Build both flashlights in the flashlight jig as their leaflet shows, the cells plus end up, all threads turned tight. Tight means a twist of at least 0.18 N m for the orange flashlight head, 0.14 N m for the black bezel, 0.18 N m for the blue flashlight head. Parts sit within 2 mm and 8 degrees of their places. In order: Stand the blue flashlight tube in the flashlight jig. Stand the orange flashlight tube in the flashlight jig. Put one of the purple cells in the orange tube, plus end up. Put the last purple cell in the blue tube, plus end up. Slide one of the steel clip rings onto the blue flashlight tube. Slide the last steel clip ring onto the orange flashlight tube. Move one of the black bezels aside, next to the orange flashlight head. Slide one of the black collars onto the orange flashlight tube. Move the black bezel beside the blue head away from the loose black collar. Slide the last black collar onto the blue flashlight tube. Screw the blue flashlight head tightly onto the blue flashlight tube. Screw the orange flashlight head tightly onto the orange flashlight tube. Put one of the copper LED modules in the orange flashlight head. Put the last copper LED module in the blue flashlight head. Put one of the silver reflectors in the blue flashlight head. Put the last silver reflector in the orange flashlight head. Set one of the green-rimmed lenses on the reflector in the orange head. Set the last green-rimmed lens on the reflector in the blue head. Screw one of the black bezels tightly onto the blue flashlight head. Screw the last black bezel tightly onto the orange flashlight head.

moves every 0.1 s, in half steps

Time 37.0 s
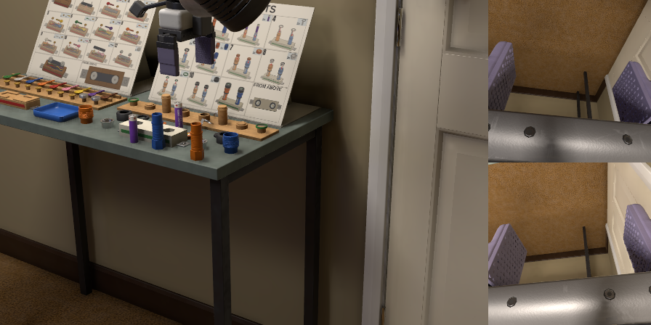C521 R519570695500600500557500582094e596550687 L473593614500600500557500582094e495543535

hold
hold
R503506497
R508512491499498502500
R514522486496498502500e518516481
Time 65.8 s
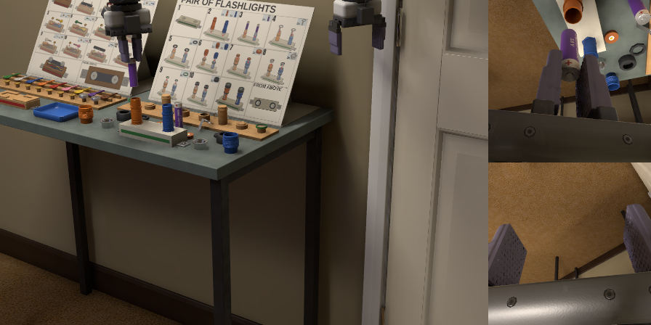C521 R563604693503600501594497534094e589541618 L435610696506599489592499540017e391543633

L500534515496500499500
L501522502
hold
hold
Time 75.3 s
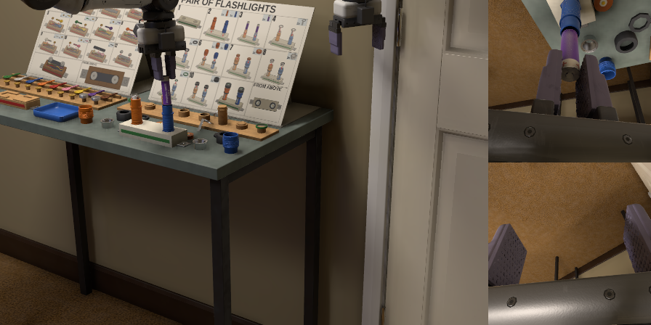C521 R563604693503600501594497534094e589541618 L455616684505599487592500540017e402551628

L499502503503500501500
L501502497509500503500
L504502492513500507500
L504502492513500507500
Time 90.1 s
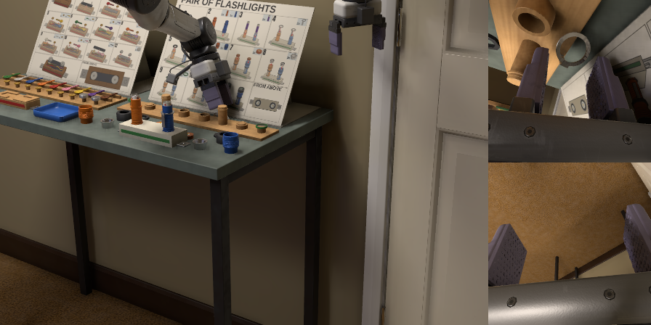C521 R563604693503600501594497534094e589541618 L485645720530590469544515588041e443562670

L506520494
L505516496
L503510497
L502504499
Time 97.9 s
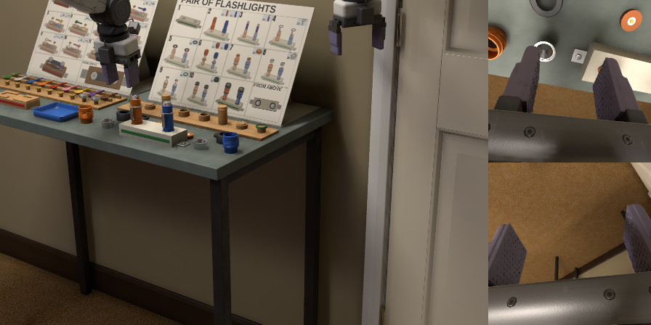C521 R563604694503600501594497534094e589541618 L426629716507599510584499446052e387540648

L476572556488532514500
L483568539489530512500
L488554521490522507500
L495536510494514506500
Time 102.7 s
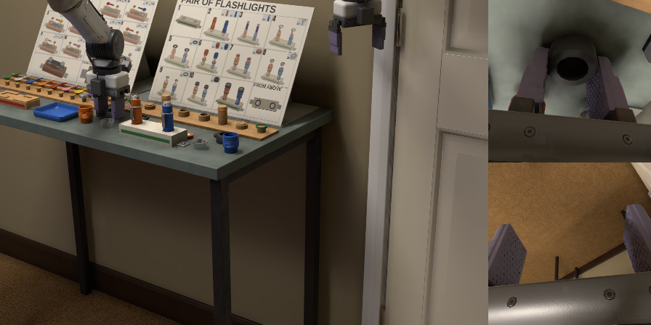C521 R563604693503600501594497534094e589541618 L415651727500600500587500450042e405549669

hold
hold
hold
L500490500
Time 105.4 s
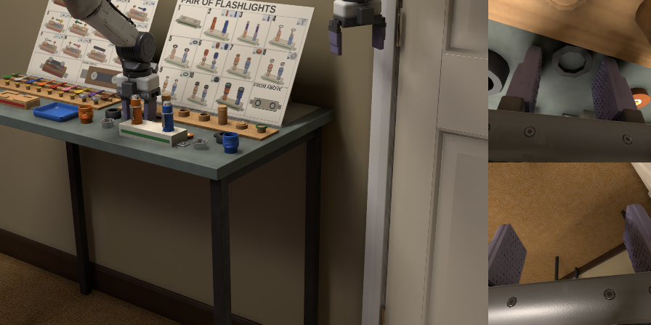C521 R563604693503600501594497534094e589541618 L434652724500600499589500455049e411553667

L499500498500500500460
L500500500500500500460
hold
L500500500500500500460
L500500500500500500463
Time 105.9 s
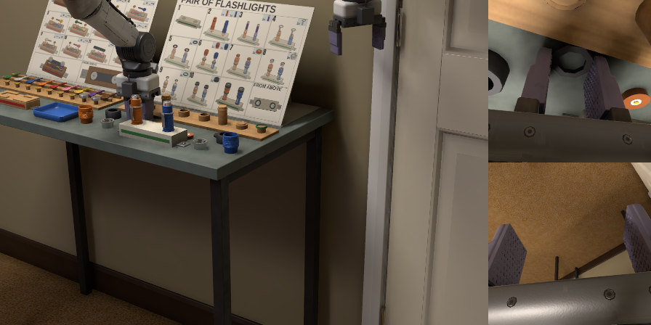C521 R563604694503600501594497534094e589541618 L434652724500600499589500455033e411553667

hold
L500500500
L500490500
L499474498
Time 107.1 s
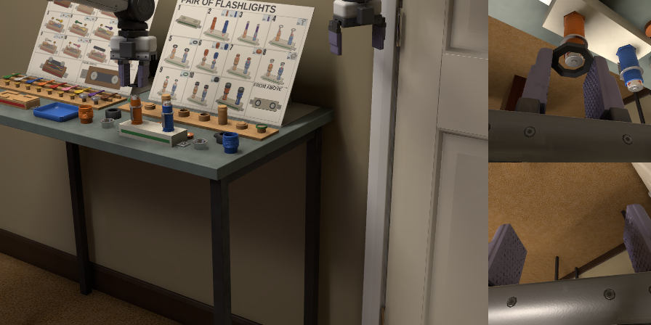C521 R563604693503600501594497534094e589541618 L435624697496598483597499477033e391544647

L502508474492492502500
hold
hold
hold
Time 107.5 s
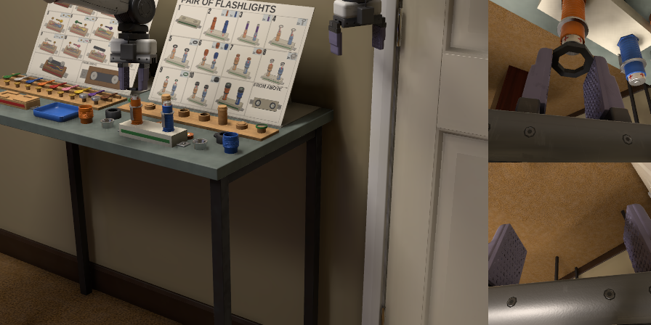C521 R563604694503600501594497534094e589541618 L436625694496598479598500480033e392544646

L500502500
L500506500
L500510500
L500510500
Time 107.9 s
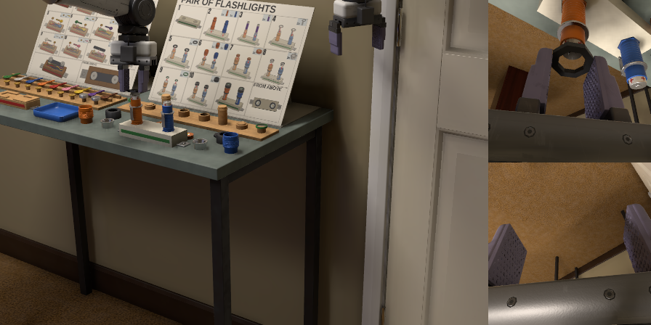C521 R563604693503600501594497534094e589541618 L436626694496598479598500480033e392545646

L500510500
L500512500
L500512500
L500510500
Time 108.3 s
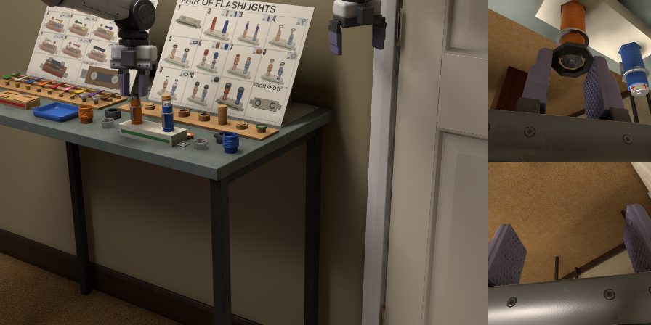C521 R563604693503600501594497534094e589541618 L436629694496598479598500480033e393546646

L500506500
L499504496
L499504496503500501500
L499506496510500499500
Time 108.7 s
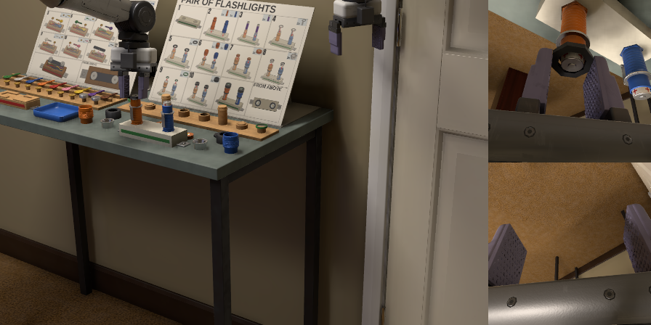C521 R563604694503600501594497534094e589541618 L436630694496598481598500480033e393546646

L499508498520500496500
L499510498525500494500
L501510502527500494500
L501510502518500497500
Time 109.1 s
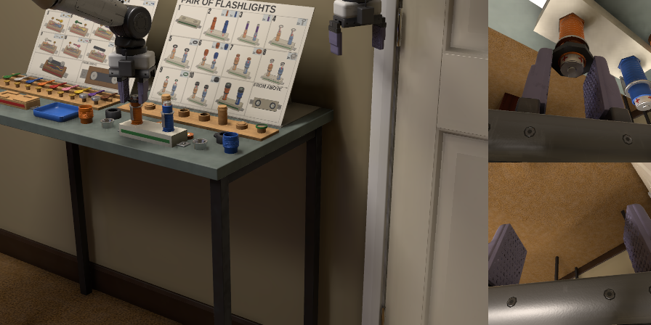C521 R563604693503600501594497534094e589541618 L435632693500600498598500480033e392545640

L500510500
L501512502
L500512500
hold
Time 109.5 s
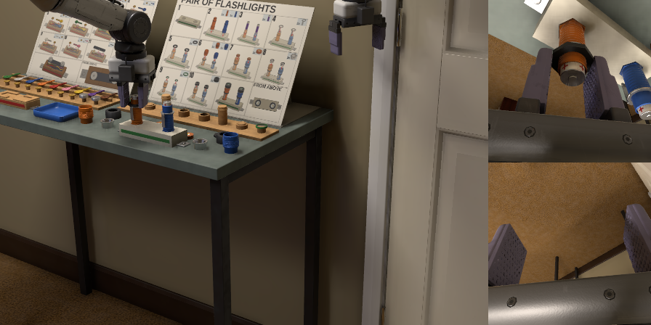C521 R563604693503600501594497534094e589541618 L436634693500600499598500480033e392545639

hold
L500500500500500500520
hold
hold
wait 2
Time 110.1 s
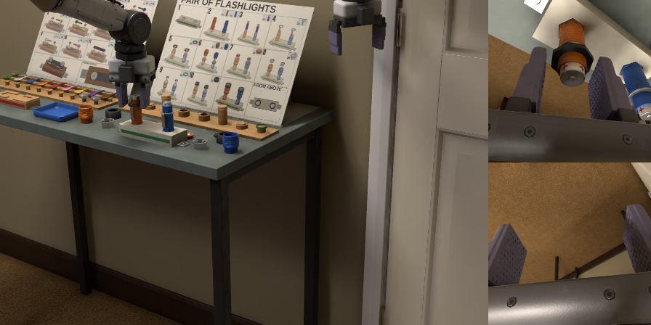C521 R563604693503600501594497534094e589541618 L436634693500600499598500480047e393545639

hold
hold
L500490500
L500474500
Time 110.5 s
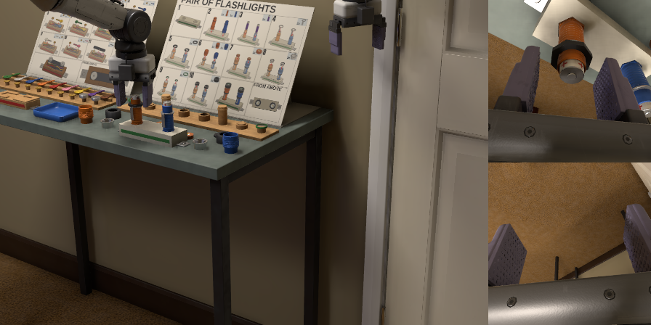C521 R563604693503600501594497534094e589541618 L436633693500600499598500480053e392545639

L510452497
L525430494
L553432488e495496497
L581454479500498500500e520516502
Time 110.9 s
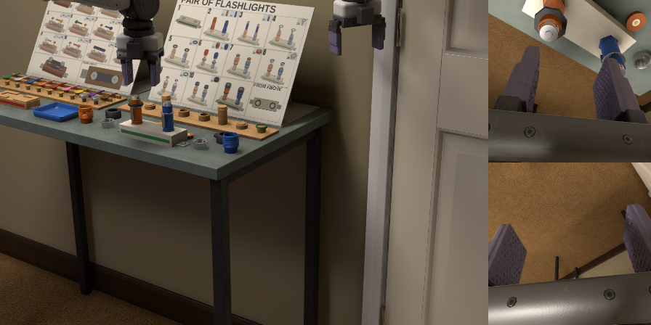C521 R563604693503600501594497534094e589541618 L443620691500600500598500480053e390543638

L603484474
L608510470
L604530471500498500500
L600544473
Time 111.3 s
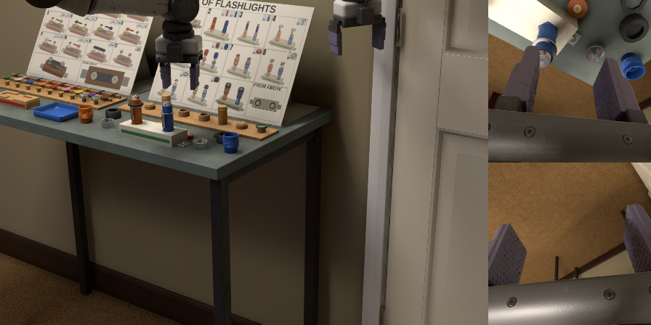C521 R563604693503600501594497534094e589541618 L466623685500600500598500482053e402552638

L597556474
L589564476
L574566481500498500500
L556564485e557524507
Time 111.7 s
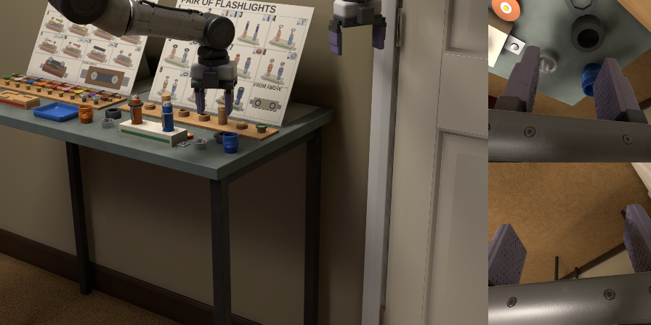C521 R563604693503600501594497534094e589541618 L484637681499600499598500483053e419561638

L535552491
L514536498502500499500
L504520499
L499508498
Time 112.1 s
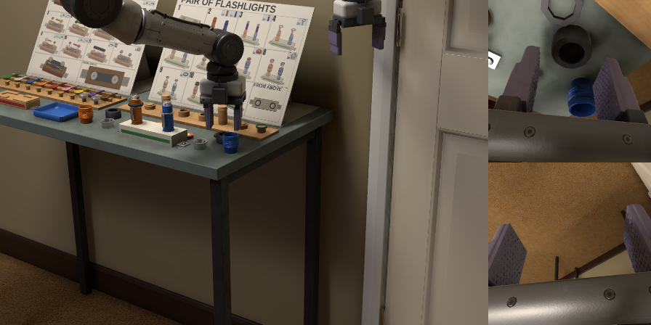C521 R563604693503600501594497534094e589541618 L487644680500600500598500483053e426563639

hold
hold
L500502500
L502510499
L502520499
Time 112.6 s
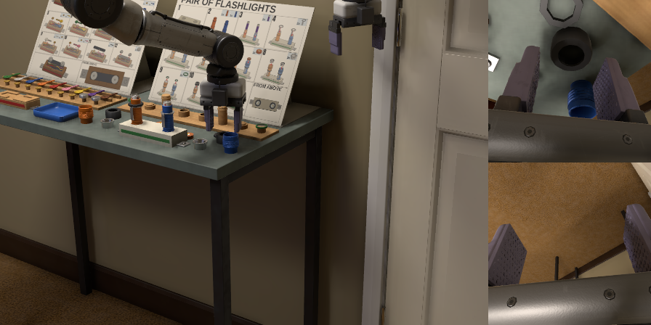C521 R563604693503600501594497534094e589541618 L487645680500600500598500483053e426563639

L500526500
L500526500499500498500
L501522502
L501518502
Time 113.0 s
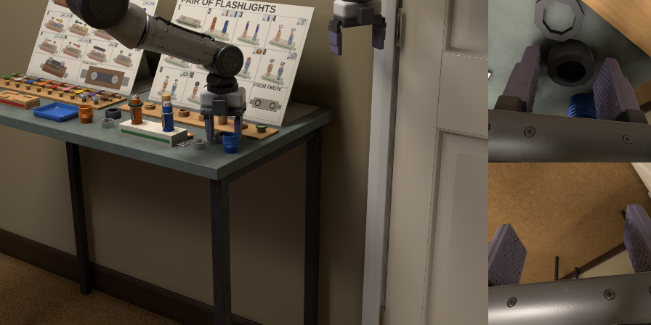C521 R563604693503600501594497534094e589541618 L487651680501600500598499483053e428564640

hold
L500502500
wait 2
L499500498500500500460
L500500500500500500460
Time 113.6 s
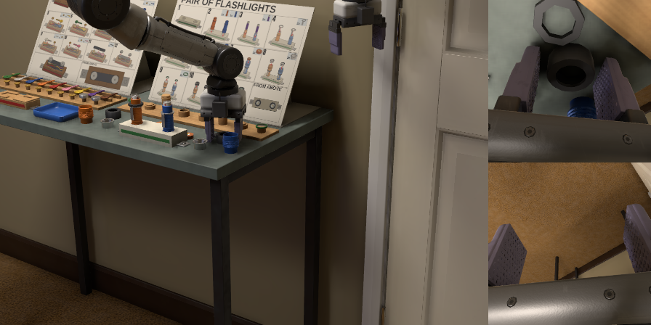C521 R563604694503600501594497534094e589541618 L487651680501600500598499483053e429564640

L500500500500500500460
hold
L500500500500500500460
L500500500500500500461
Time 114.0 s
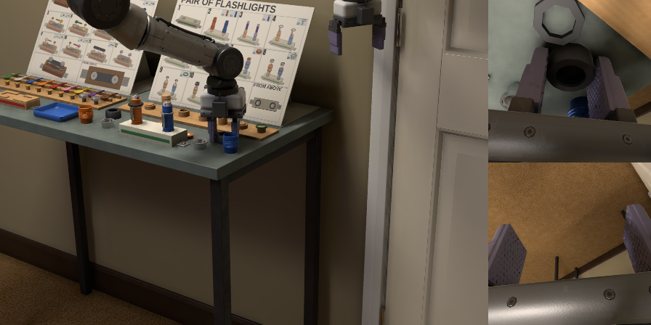C521 R563604693503600501594497534094e589541618 L487651680501600500598499483039e429564640

hold
hold
L500494500
L500480500
L507474496500510500500
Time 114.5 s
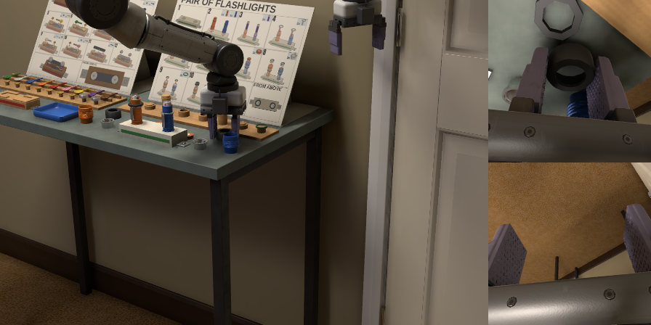C521 R563604693503600501594497534094e589541618 L487649680501600500598499482039e428564639

L518476490500528500500
L527486487500546500500
L531502484500558500500e504500534
L527510485500556500500
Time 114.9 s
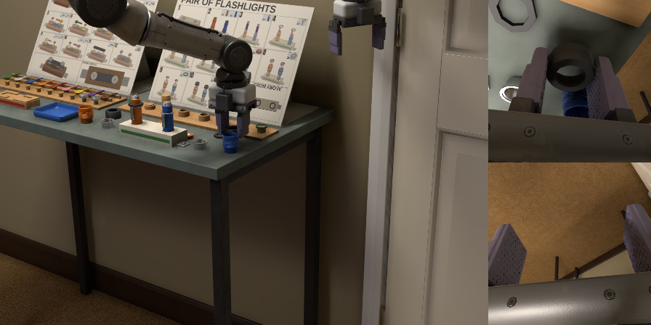C521 R563604693503600501594497534094e589541618 L493647677500600500586500448039e428564643

L517510493500542500500
L507506496500524500500
L504502499
hold
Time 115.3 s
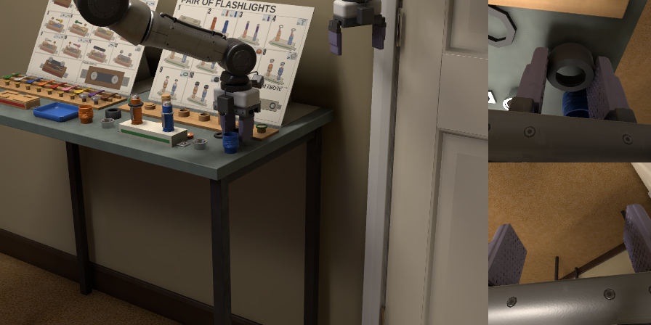C521 R563604693503600501594497534094e589541618 L495648676500600500577500436039e429564647

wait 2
L500502500
L500506500
L500508500498500501500
L499510498
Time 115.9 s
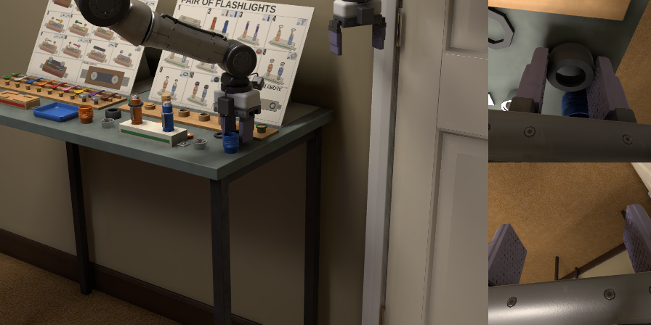C521 R563604693503600501594497534094e589541618 L495649676500600500577500436039e429564647

L500510500
L500510500
L500506500
L500502500
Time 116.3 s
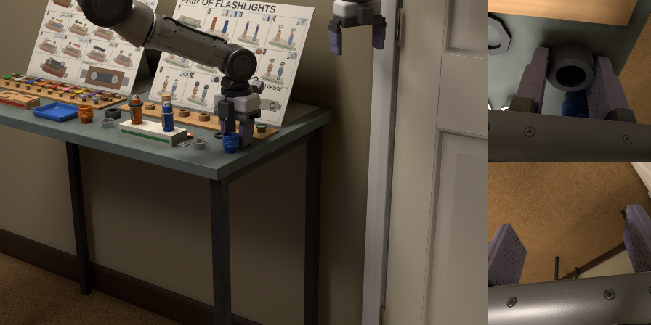C521 R563604694503600501594497534094e589541618 L495651676500600499577499436039e430564647

hold
L500500500
hold
L500500500500502500511
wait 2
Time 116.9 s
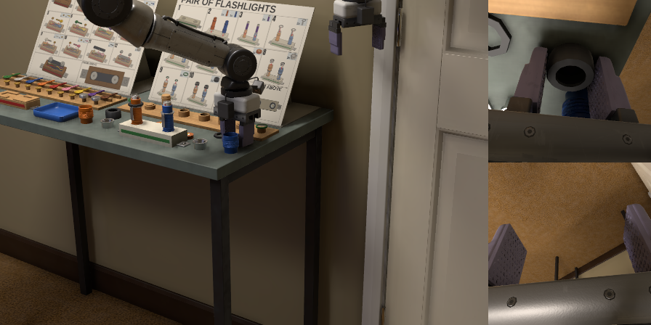C521 R563604693503600501594497534094e589541618 L495651676500600499576499435046e430564647

hold
hold
hold
L500492500
L500478500
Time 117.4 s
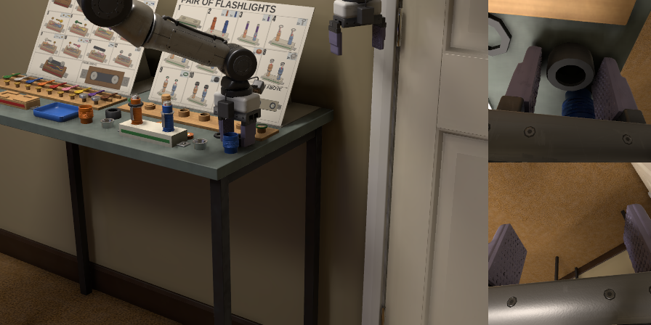C521 R563604693503600501594497534094e589541618 L495651676500600499576499435050e430564647

L492458507500504500500
L481440519500512500500
L465444534500518500500
L449468552500524500500e448478541
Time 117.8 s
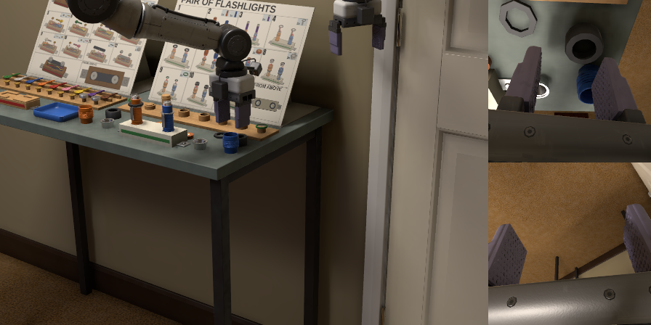C521 R563604693503600501594497534094e589541618 L491640680500600499571499430050e422562649

L447502552500528500500e461480548
L461534542503530501500
L477546520501524502500
L490536509500516500500
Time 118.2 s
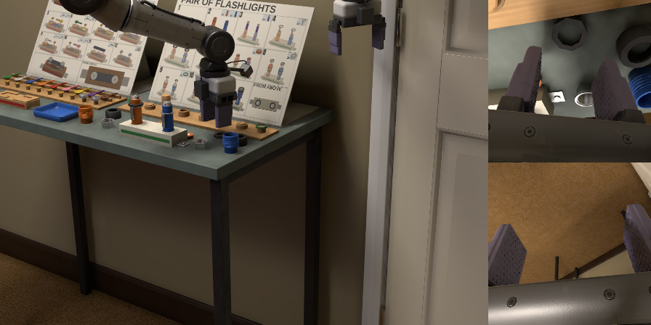C521 R563604693503600501594497534094e589541618 L482645688500600500555500417050e418559657

L497520503500510500500
hold
hold
hold
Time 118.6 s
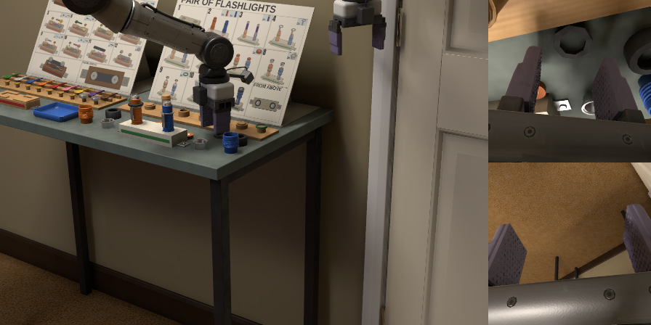C521 R563604693503600501594497534094e589541618 L482647688499600500552500414050e419559658

hold
L501506502
L501514502499500498500
L502518499
L499518498
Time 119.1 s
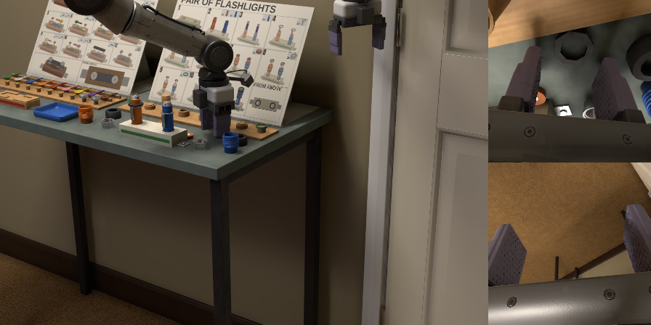C521 R563604694503600501594497534094e589541618 L482650689500600500552499414050e420560658

L500514500
L501512502
hold
hold
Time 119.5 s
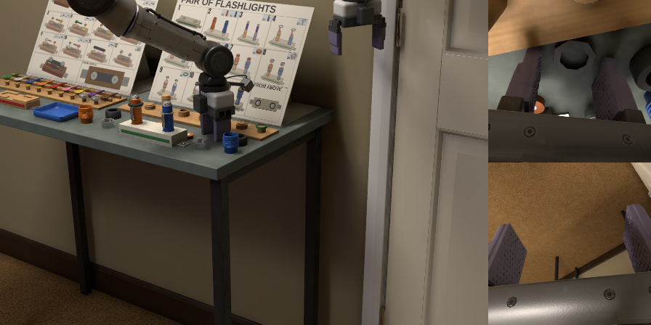C521 R563604694503600501594497534094e589541618 L482652689500600500552499414050e422560658

hold
L499500498500500500460
L499500498500500500460
L500500500500500500460
hold
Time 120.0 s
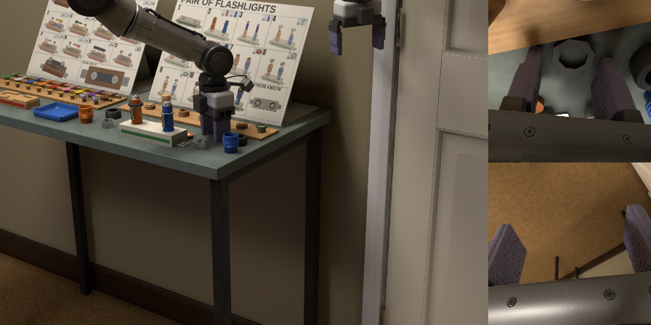C521 R563604693503600501594497534094e589541618 L482652688500600500552499414043e422560658

L500500500500500500460
L500500500500500500466
hold
hold
L500498500
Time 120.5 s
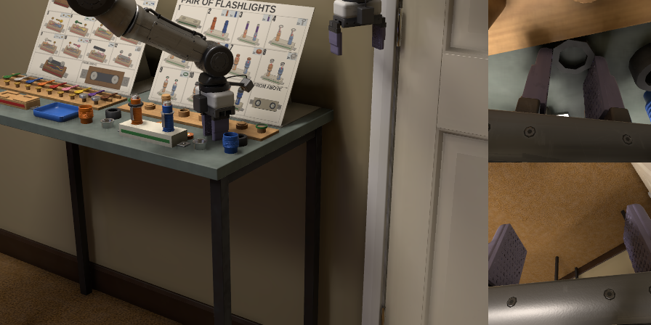C521 R563604693503600501594497534094e589541618 L482652689500600500552499414032e422560658

L500484500
L497468499
L489442497499498503500
L475422493495498506500
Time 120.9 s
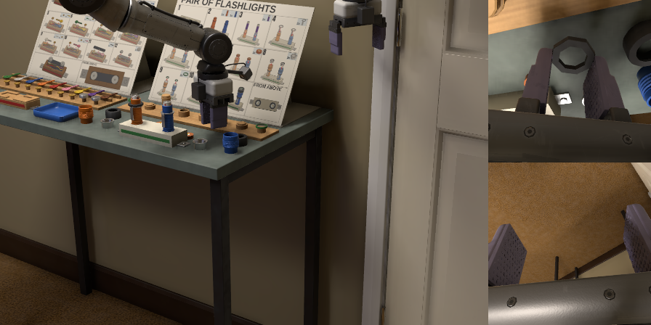C521 R563604693503600501594497534094e589541618 L481643688499600499552500415032e417559657

L455416489495498510500e441472498
L438418484493498513500e434466498
L422428478492496513500
L413444477490496514500
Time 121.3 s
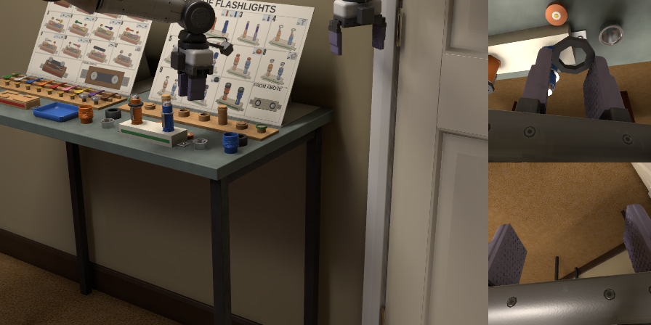C521 R563604693503600501594497534094e589541618 L466626684491599494554500416032e403552656

L416466478492498513500
L429484480493498511500
L453502485494498508500
L475512493495498506500
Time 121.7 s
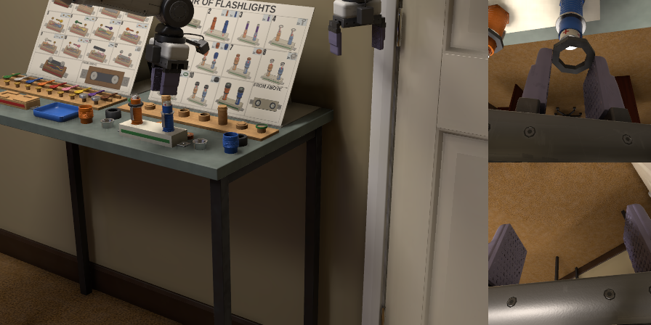C521 R563604693503600501594497534094e589541618 L454624680484598489555499417032e394546652

L491512499
hold
hold
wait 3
L500504500
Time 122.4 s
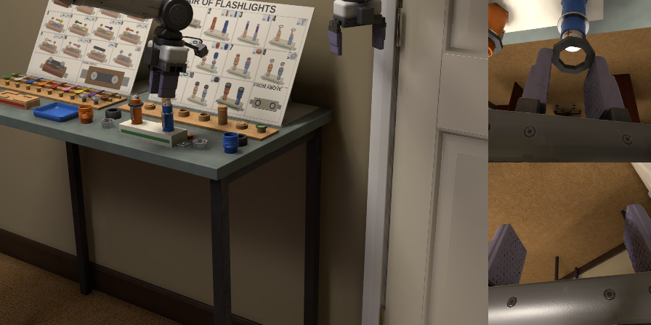C521 R563604693503600501594497534094e589541618 L453625680483598488556499417032e394546652

L500510500
L500512500
L500512500
L500510500
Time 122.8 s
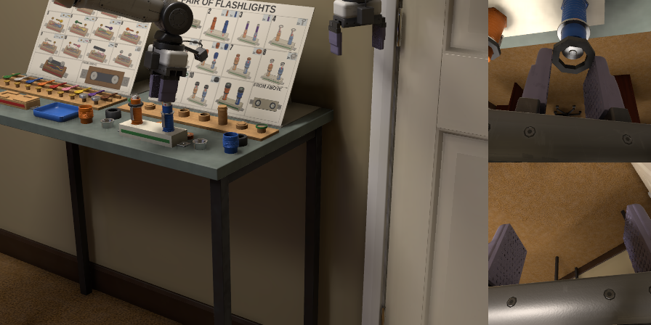C521 R563604693503600501594497534094e589541618 L453627680483598488556499417032e395546652

L500510500
L500510500501502502500
L499508498
L499504498500500500500
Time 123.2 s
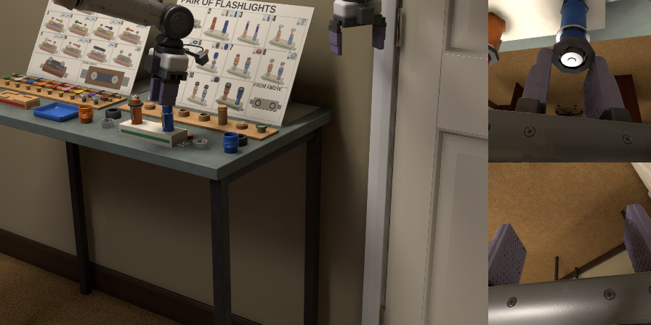C521 R563604693503600501594497534094e589541618 L453629680482598488555500416032e396547652

L495504497501500497500
L495506497505500490500
L497508499511500482500
L500508500514500479500
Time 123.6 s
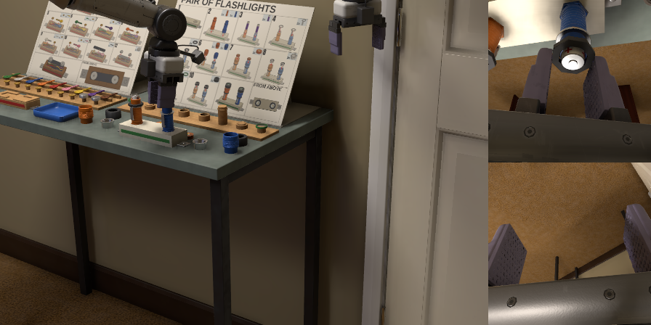C521 R563604693503600501594497534094e589541618 L452631680491599494555500416032e394546649

L503510501514500479500
L503512501510500486500
L500512500505500494500
L500512500
